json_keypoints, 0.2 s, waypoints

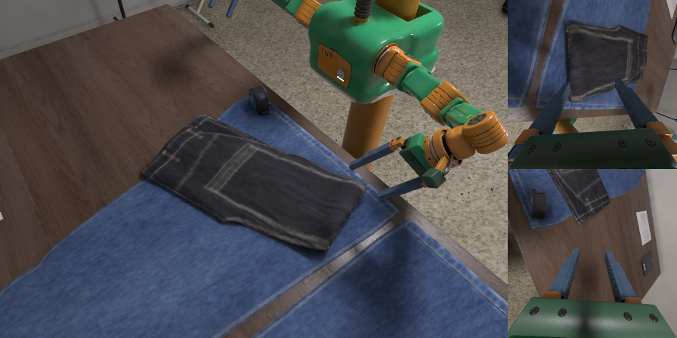R 344 -244 986, 66 27 -70, 74 -33 58, 45. L 387 379 896, 39 -52 -76, 36 -68 64, 80. Camera 859 661 1520, -36 -54 -76, -82 57 -2
{"right": {"points": [264.1, -276.0, 1069.8, 319.6, -233.3, 967.1, 368.0, -255.0, 1004.8]}, "left": {"points": [340.4, 441.1, 987.9, 405.1, 345.2, 928.4, 368.9, 412.8, 864.2]}}

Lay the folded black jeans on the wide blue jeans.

{"right": {"points": [264.4, -276.2, 1069.8, 319.8, -233.4, 967.1, 368.2, -255.1, 1004.7]}, "left": {"points": [328.6, 441.1, 1005.2, 393.0, 344.7, 946.3, 356.9, 412.0, 881.7]}}
